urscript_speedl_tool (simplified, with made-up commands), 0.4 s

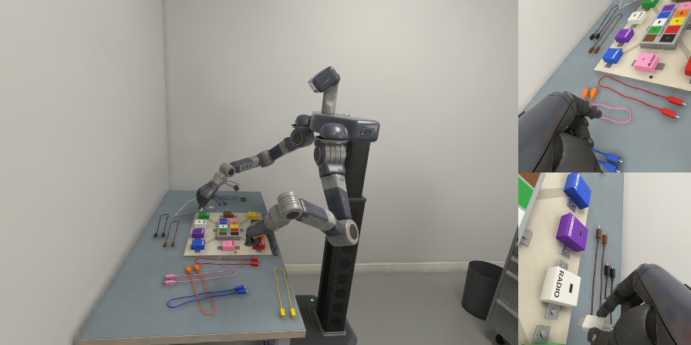R -272 585 1358, -47 87 15, -34 -2 -94, 6, tips 16 31 125, 16 58 125, 7 45 63, -10 43 56, -22 41 51. L 32 520 870, 7 99 12, 87 0 -48, 71, tips 15 12 123, 15 -104 124, 6 -44 74, -10 -40 66, -22 -39 60. Base. Camera 1485, 1 27 96, 100 -5 0

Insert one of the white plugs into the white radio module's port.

right: speedl(in_tool([0.051, 0.088, -0.001, -0.48, -0.06, -0.77]), a=5)
right: rq_move(255)
right: set_thumb([0.000, 0.000, 0.000])
right: set_index([0.000, 0.000, 0.000])
right: set_middle([0.000, 0.000, 0.000])
right: set_ring([0.000, 0.000, 0.000])
right: set_little([0.000, 0.000, 0.000])
left: speedl(in_tool([0.000, 0.000, 0.000, 0.00, 0.00, 0.00]), a=5)
left: rq_move(66)
left: set_thumb([0.000, 0.000, 0.000])
left: set_index([0.000, 0.000, 0.000])
left: set_middle([0.000, 0.000, 0.000])
left: set_ring([0.000, 0.000, 0.000])
left: set_little([0.000, 0.000, 0.000])
set_base([0.000, 0.000, 0.000])
